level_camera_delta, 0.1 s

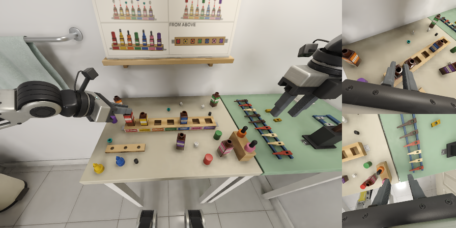R 318 220 229, 0 100 0, 100 0 0, 42. L -164 283 307, 51 65 57, 74 0 -67, 17. Base. Head 0 45. Camera 393, 0 71 71, 100 0 0

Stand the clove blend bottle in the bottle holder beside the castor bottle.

R500500500 L500513500500500500483 B500500500
